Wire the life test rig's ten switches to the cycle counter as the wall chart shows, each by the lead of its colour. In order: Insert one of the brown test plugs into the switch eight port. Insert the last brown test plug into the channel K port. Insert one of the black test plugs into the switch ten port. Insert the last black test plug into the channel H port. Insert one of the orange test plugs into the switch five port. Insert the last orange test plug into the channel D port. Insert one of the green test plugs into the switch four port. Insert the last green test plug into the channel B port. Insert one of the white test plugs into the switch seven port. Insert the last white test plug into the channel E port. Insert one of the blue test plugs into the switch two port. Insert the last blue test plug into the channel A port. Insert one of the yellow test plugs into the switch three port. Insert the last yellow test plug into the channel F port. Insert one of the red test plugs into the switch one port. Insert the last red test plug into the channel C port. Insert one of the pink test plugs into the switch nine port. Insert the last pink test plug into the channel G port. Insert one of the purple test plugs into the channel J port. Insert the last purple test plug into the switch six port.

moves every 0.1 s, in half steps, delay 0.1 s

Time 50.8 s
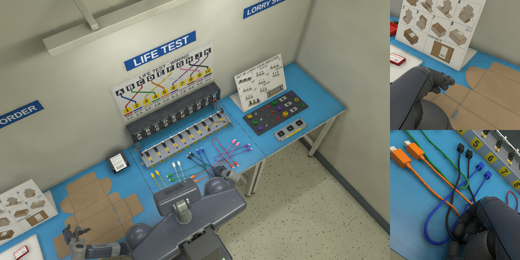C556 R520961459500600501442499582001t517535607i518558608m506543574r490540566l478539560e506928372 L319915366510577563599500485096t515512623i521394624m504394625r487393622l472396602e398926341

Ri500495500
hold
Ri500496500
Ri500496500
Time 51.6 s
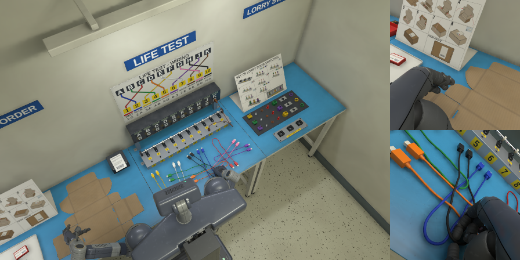C556 R519961459500600501442499582000t517532606i519551607m506543574r490540566l478539560e506928372 L319915366510577563599500485096t515512623i521394624m504394625r487393622l472396602e398926341

Rt501508497i501495497m500500497r500500497l501500497
Rt502511495i502492495
Rm500500497r500500497l501500497
Rt501509496i502492495m500500497r500500497l501500497
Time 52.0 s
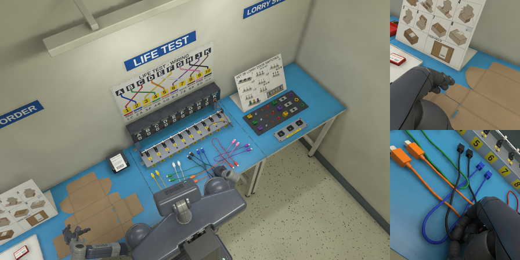C556 R520962459500600501442499582000t517535605i520550606m506543572r491540564l479539558e506928372 L319915366510577563599500485096t515512623i521394624m504394625r487393622l472396602e398926341

Rt501509496m500500497
Rm500500497r499500497l500500498
Rm500500497r499500497l500500498
Ri502492496m500500497l500500498
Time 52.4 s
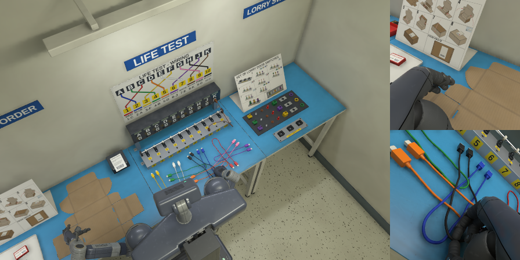C556 R520962459500600501442499582000t518536605i520549606m506543568r490540560l479539555e506928372 L319915366510577563599500485096t515512623i521394624m504394625r487393622l472396602e398926341

R503498497m500500497r500501497l500501498
R503488497m500500497
R504474499t501509496m500501498l500501499
R504460499t501510496i502491495m500501498r500501499l500501499
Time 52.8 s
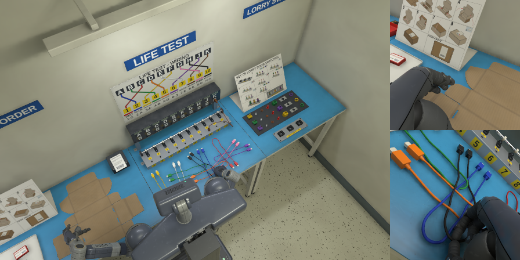C556 R520959458500600501442500582000t518536606i520549607m506544564r490541557l479540552e506928373 L319915366510577563599500485096t515512623i521394624m504394625r487393622l472396602e398926341

R501444499m500501499
R503422500501500501500r500501499l500501499
R503406500506500506500i502491494r500501499
R500398503514500511500t501510495
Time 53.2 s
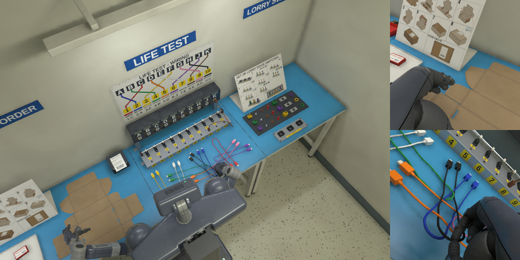C556 R520945458500600502442498582000t518536606i520549607m506545563r490542556l478541551e507929377 L319915366510577563599500485096t515512623i521394624m504394625r487393622l472396602e398926341

R494396506519500515500r499501499
R490398507523500520500
R489400511527500521500
R487400513530500521500r500501500
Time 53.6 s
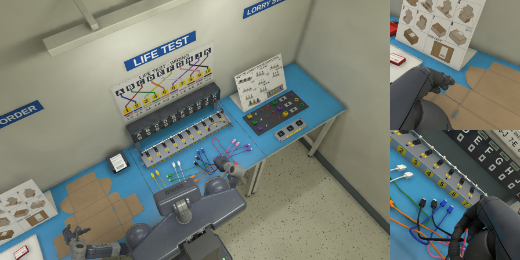C556 R518922461488598518444478580000t518536606i520549607m506545563r490542556l478542551e510930387 L319915366510577563599500485096t515512623i521394624m504394625r487393622l472396602e398926341

R486400511531500522500
R486400511531498525500
R485400513531498525500
R483402514533500524500e519496524
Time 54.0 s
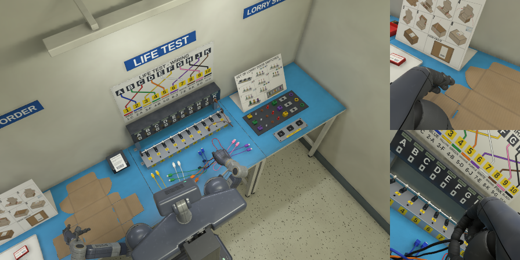C556 R513899465472587541450450571000t518536606i520549607m506545563r490543556l478542551e514930396 L319915366510577563599500485096t515512623i521394624m504394625r487393622l472396602e398926341

R483402514533500524500e519496524
R485402516530500524500
R483404514526500520500
R483408514523500517500
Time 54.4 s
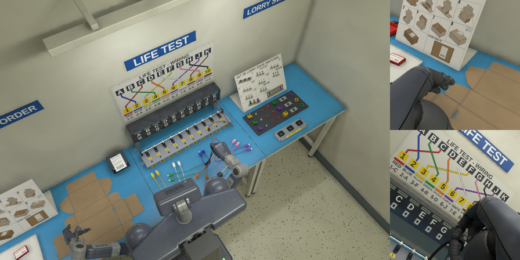C556 R508873469457567560461426555000t518536606i520549607m506545563r490543556l478542551e520928407 L319915366510577563599500485096t515512623i521394624m504394625r487393622l472396602e398926341

R486422511519500513500
R492440509513500510500
R494462506
R499482501503500503500
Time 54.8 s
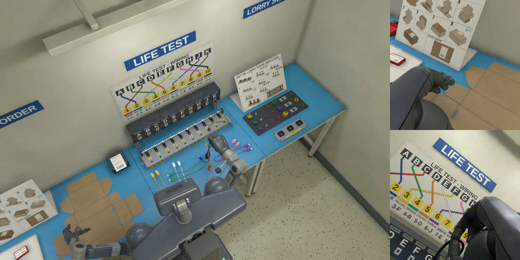C556 R506860472453558566466419547000t518536606i520549607m506545563r490543556l478542551e523925415 L319915366510577563599500485096t515512623i521394624m504394625r487393622l472396602e398926341

hold
hold
hold
hold
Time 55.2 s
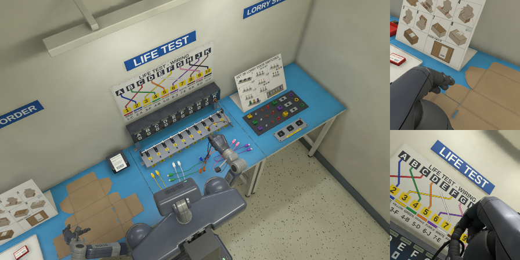C556 R505859472453557567467418547000t518536606i520549607m506545563r490543556l478542551e524925417 L319915366510577563599500485096t515512623i521394624m504394625r487393622l472396602e398926341

hold
hold
hold
hold
